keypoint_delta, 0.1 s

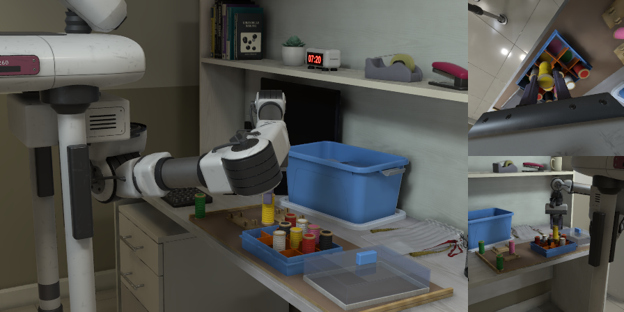R 88 420 1456, 0 100 1, 15 -1 99, 30. Base. Camera 579, 0 22 98, 100 -1 0

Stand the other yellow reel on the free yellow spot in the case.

R500511500501499504500499495
